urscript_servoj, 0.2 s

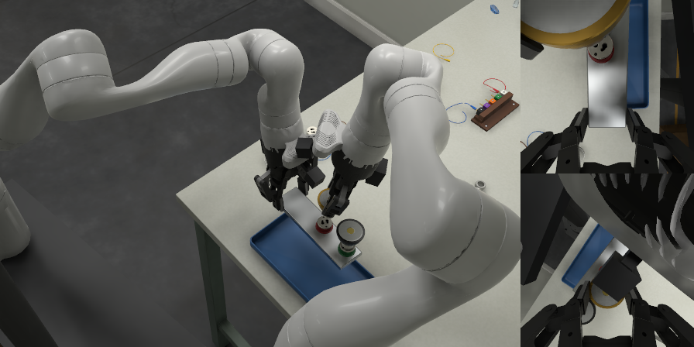R joints -34 34 -67 94 20 73 82, 447 -219 194, -11 18 -98, 89 45 -1, 48. L joints 68 47 48 75 -47 72 -94, 449 -125 113, -4 -20 -98, -98 20 0, 53. Camera -112 -525 1073, 46 39 -79, 65 -76 0
servoj([-0.5981, 0.5891, -1.1656, 1.6342, 0.3413, 1.2749, 1.4295]) # right
rq_move(111) # right
servoj([1.1950, 0.8166, 0.8410, 1.3054, -0.8212, 1.2510, -1.6459]) # left
rq_move(96) # left

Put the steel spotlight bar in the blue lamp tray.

servoj([-0.6077, 0.5827, -1.1700, 1.6720, 0.3380, 1.2406, 1.4234]) # right
rq_move(141) # right
servoj([1.1930, 0.8129, 0.8392, 1.3100, -0.8250, 1.2480, -1.6410]) # left
rq_move(125) # left
